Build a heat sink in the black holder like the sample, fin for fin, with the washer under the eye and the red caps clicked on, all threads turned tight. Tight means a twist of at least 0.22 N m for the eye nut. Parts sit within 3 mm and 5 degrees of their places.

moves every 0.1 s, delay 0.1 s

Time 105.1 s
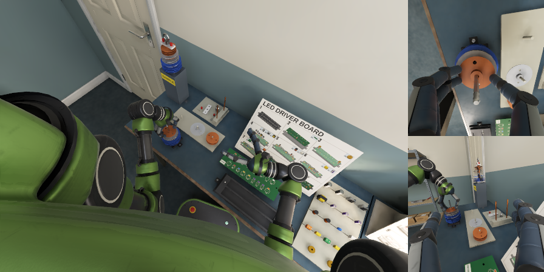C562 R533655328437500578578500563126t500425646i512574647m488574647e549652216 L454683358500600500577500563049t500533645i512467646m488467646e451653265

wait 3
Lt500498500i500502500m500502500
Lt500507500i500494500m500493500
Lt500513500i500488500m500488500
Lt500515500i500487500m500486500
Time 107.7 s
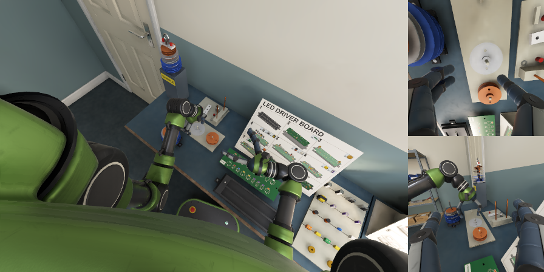C562 R533655328437500578578500563126t500425646i512574647m488574647e549652216 L487691368499600499577501563077t500548645i512454646m488454646e453653276

hold
hold
hold
hold
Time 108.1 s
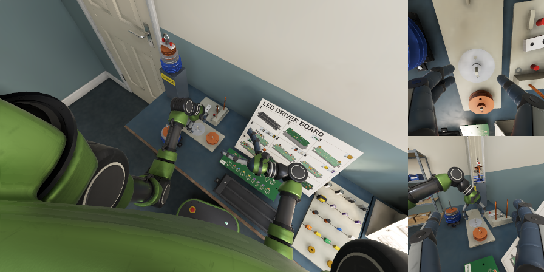C562 R533655328437500578578500563126t500425646i512574647m488574647e549652216 L489696373500600500577500564077t500548645i512454646m488454646e454653279

L500511500
L500521499
L499527498
L499524498
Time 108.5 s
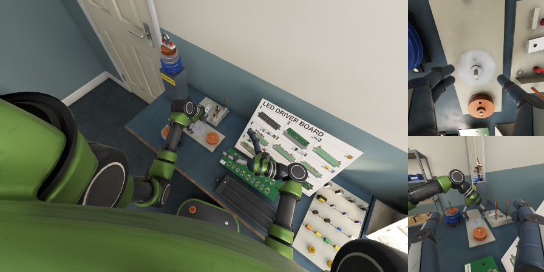C562 R533655328437500578578500563126t500425646i512574647m488574647e549652216 L489700373500600500577500564077t500548645i512454646m488454646e454653279

L499516499
hold
L500503499
hold
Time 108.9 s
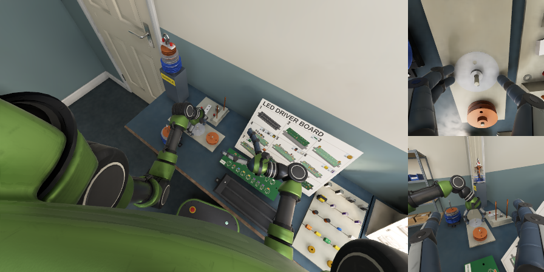C562 R533655328437500578578500563126t500425646i512574647m488574647e549652216 L489704373500600500577500564077t500548645i512454646m488454646e454653279

hold
Lt500495500i500505500m500505500
Lt500487500i500513500m500512500
Lt500496500i500503500m500503500
Lt500493500i500506500m500506500
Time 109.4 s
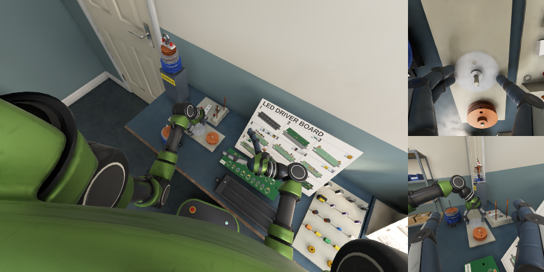C562 R533655328437500578578500563126t500425646i512574647m488574647e549652216 L489704373500600500577500564070t500544645i512457646m488457646e454653279

Lt500492499i500507500m500507500
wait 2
L500488499
L500472499
L500454500
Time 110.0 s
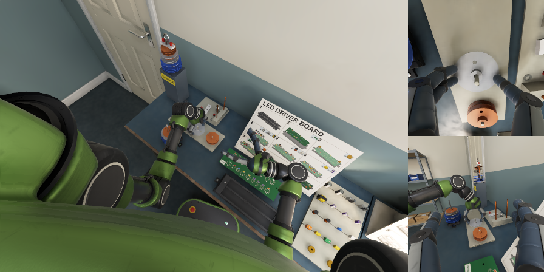C562 R533655328437500578578500563126t500425646i512574647m488574647e549652216 L489703373500600500577500564064t500540645i512459647m488459647e454653279

L498444498
L489440494
L478441489
L465444484
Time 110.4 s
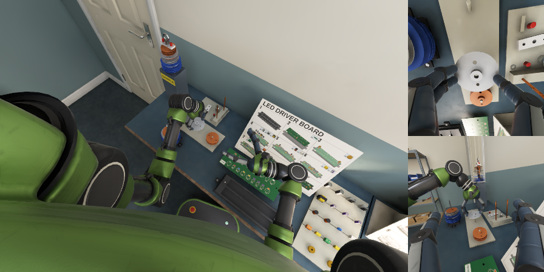C562 R533655328437500578578500563126t500425646i512574647m488574647e549652216 L487687373500600501577499564064t500540645i512459647m488459647e454653280

L454448479
L447451476
L443454474
L441461473500501501500
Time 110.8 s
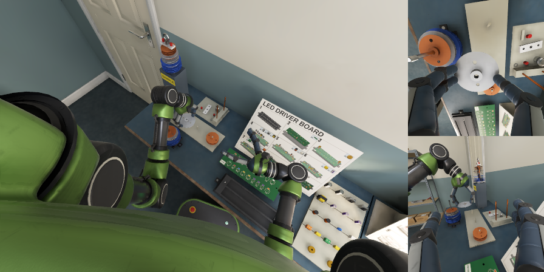C562 R533655328437500578578500563126t500425646i512574647m488574647e549652216 L474671367501600501577499564064t500540645i512459647m488459647e452653278

L441470472
L450488476
L463503482
L478509489
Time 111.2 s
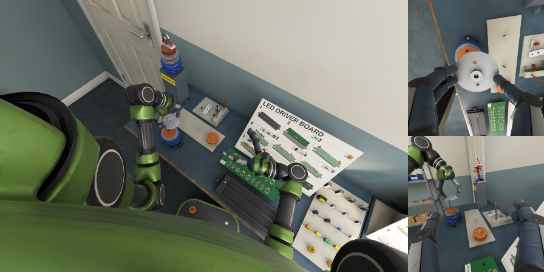C562 R533655328437500578578500563126t500425646i512574647m488574647e549652216 L457663359500600501577499564064t500540645i512459647m488459647e450653275

hold
L496503498
hold
hold
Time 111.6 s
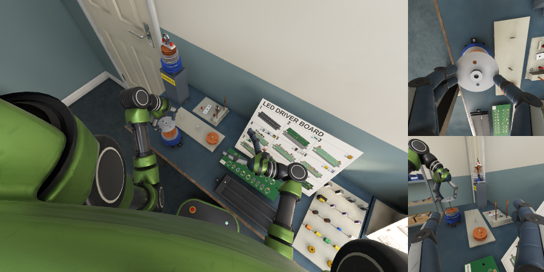C562 R533655328437500578578500563126t500425646i512574647m488574647e549652216 L454665357500600501577500563064t500540645i512459647m488459647e450653272

hold
L500501499
L500504499500500501500
L500507499
L500510499
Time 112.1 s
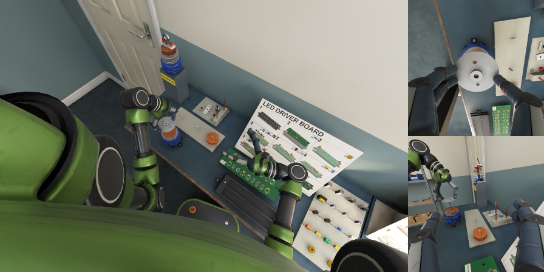C562 R533655328437500578578500563126t500425646i512574647m488574647e549652216 L454666357499600501577500563064t500540645i512459647m488459647e450653272

L500516499
L500521499
L500518499
L500512498
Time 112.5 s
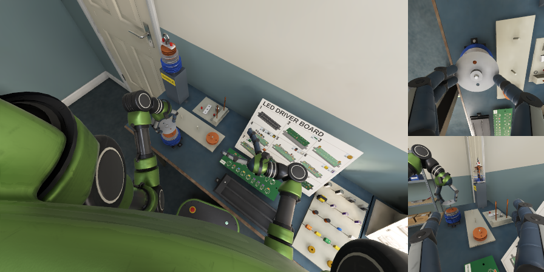C562 R533655328437500578578500563126t500425646i512574647m488574647e549652216 L454671357499600500577501563064t500540645i512459647m488459647e450653270

hold
hold
L500500499
hold
L500501499
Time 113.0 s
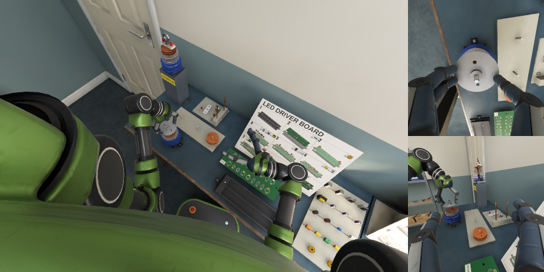C562 R533655328437500578578500563126t500425646i512574647m488574647e549652216 L454673357499600500577501563064t500540645i512459647m488459647e451653268

L500510499
L500520499
L500524499
L500522499
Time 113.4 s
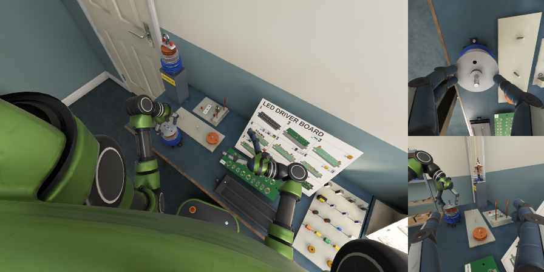C562 R533655328437500578578500563126t500425646i512574647m488574647e549652216 L454677357499600500577501563064t500540645i512459647m488459647e451653267

L500514499
hold
hold
hold
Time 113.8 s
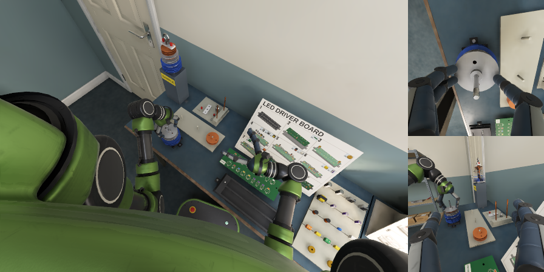C562 R533655328437500578578500563126t500425646i512574647m488574647e549652216 L454681358499600500577501563064t500540645i512459647m488459647e451653265

hold
Lt500494500i500506500m500506500
L500500499t500499500i500502500m500502500
Lt500505500i500497500m500496500
Lt500507500i500495500m500494500
Lt500508500i500494500m500494500
Lt500506500i500495500
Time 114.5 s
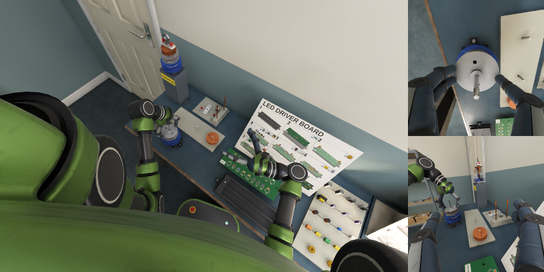C562 R533655328437500578578500563126t500425646i512574647m488574647e549652216 L454681357499600500577501563072t500545645i512456647m488456647e451653265

Li500498500m500499500
Lt500500501
Lt500499500
Lt500498500
L503494496
L510486491
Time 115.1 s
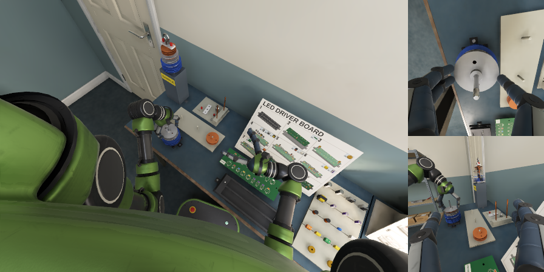C562 R533655328437500578578500563126t500425646i512574647m488574647e549652216 L454681357499600500577501563077t500548645i512453647m488454647e451653265

L523482486
L539483481
L552491483
L561503490500500499500
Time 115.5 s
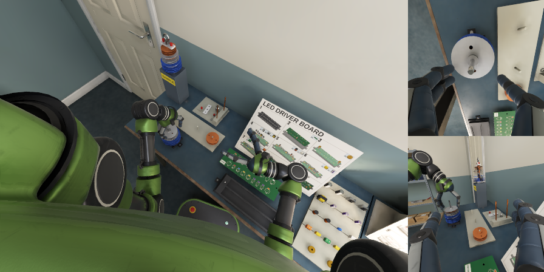C562 R533655328437500578578500563126t500425646i512574647m488574647e549652216 L461677354499600501577501563076t500547645i512453647m488454647e451653263

L565514498
L566521504
L567524507
L567525508
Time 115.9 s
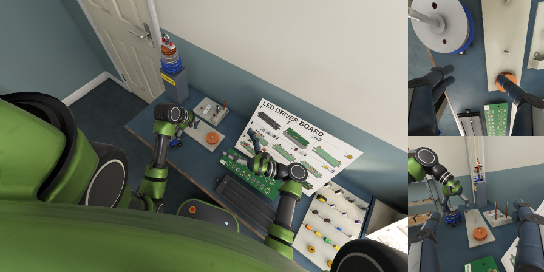C562 R533655328437500578578500563126t500425646i512574647m488574647e549652216 L480681353499600500577501563076t500547645i512453647m488454647e450653262

L566526508
L565526508
L556526506
L542526505
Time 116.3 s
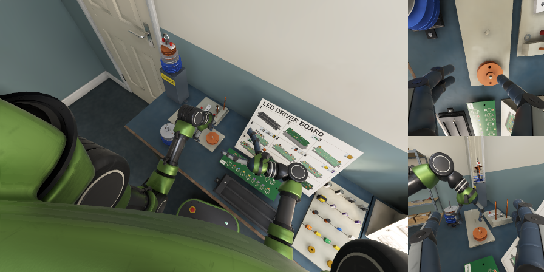C562 R533655328437500578578500563126t500425646i512574647m488574647e549652216 L500689356499600500577501563076t500547645i512453647m488454647e451653268

L526522503
L513515501
L505507500500500499500
hold
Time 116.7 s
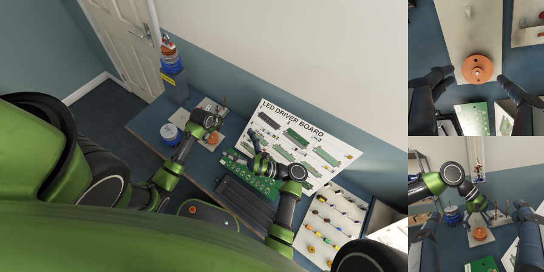C562 R533655328437500578578500563126t500425646i512574647m488574647e549652216 L509695357499600500577501563076t500547645i512453647m488454647e453653272

hold
hold
L500505500t500495500i500505500m500505500
L500510499
L500513499t500495500i500505500m500505500
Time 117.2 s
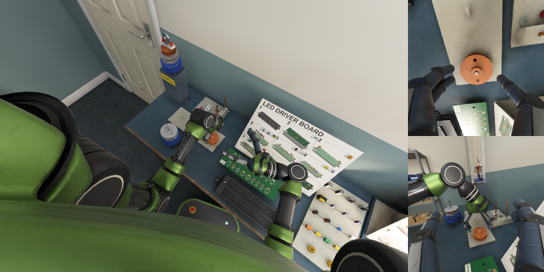C562 R533655328437500578578500563126t500425646i512574647m488574647e549652216 L509696357500600500577500563075t500546645i512454647m488455647e453653272

L500512499t500495500i500505500m500505500
L500508499t500497500i500502500m500502500
Lt500494500i500505500m500505500
Lt500498500i500501500m500501500
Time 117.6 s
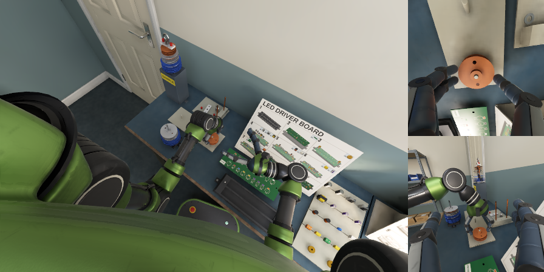C562 R533655328437500578578500563126t500425646i512574647m488574647e549652216 L509700357500600500577500563063t500540645i512460647m488461647e453653272

Lt500499500i500501500m500501500
Lt500501500i500501500
hold
Lt500496500m500504500
Lt500488500i500500499m500512500
Lt500495500i500501500m500501500
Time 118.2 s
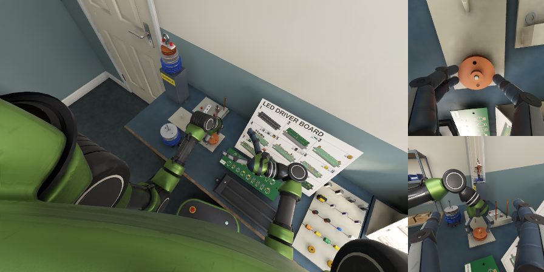C562 R533655328437500578578500563126t500425646i512574647m488574647e549652216 L509700357500600500577500563061t500539645i512461647m488462647e453653272

Lt500498500i500503500m500502500
Lt500500499i500504500m500502499
hold
Lt500496499i500507499m500506499
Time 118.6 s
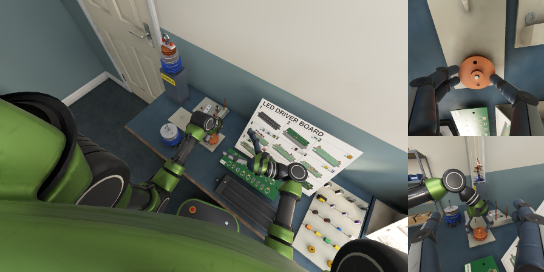C562 R533655328437500578578500563126t500425646i512574647m488574647e549652216 L509700357500600500577500563053t500534645i512463647m488464647e453653272

hold
hold
Lt500496500m500504500
Lt500495500i500505500m500505500
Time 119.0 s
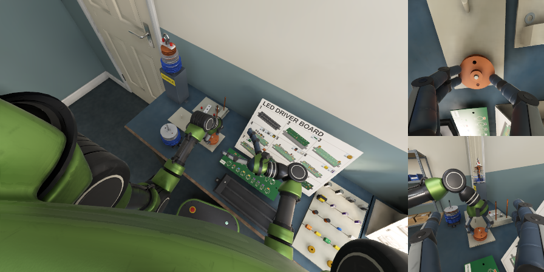C562 R533655328437500578578500563126t500425646i512574647m488574647e549652216 L509700357500600500577500563049t500533645i512466646m488467646e453653272

L499499499
L499488499t500493499i500506500m500506500
L499473500
L497457500
L492448500
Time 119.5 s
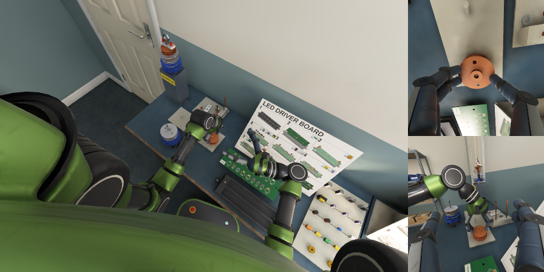C562 R533655328437500578578500563126t500425646i512574647m488574647e549652216 L509696357500600500577500563049t500533645i512466647m488467647e453653272

L476450499
L459457499
L445465499
L437469499
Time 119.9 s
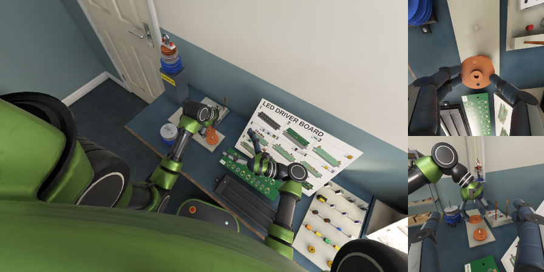C562 R533655328437500578578500563126t500425646i512574647m488574647e549652216 L502681357500600500577500563049t500533645i512466647m488467647e453653273

L433471500
L432472500
L431473499
L431473499
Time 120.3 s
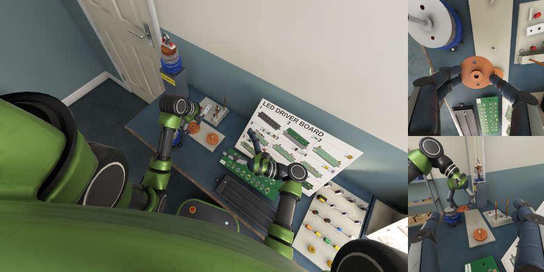C562 R533655328437500578578500563126t500425646i512574647m488574647e549652216 L482672357500600500577500563049t500533645i512466647m488467647e451653270

L432474499
L435477500
L447488500
L460498500
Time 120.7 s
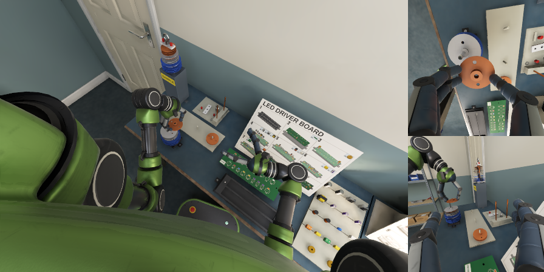C562 R533655328437500578578500563126t500425646i512574647m488574647e549652216 L462665357500600500577500563049t500533645i512466647m488467647e451653271

L476503499
L488503499
hold
hold
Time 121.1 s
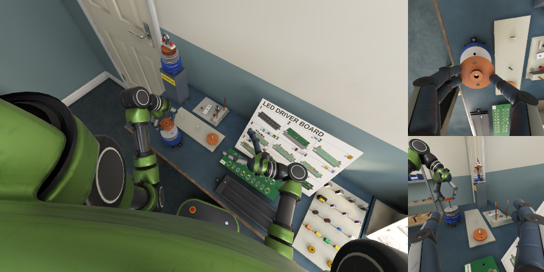C562 R533655328437500578578500563126t500425646i512574647m488574647e549652216 L454665357500600500577500563049t500533645i512466647m488467647e450653272

hold
L499501499
L499503500
L499506500
L500509499
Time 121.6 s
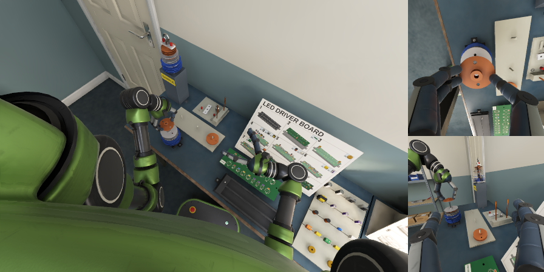C562 R533655328437500578578500563126t500425646i512574647m488574647e549652216 L454666357500600500577500563049t500533645i512466647m488467647e450653272

L500516499
L500521498
L500519499
hold
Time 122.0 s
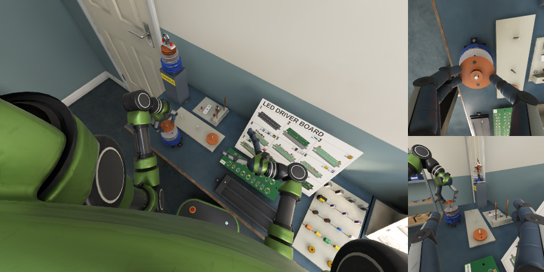C562 R533655328437500578578500563126t500425646i512574647m488574647e549652216 L454671357500600500577500563049t500533645i512466647m488467647e450653270

hold
hold
hold
hold
L500507499
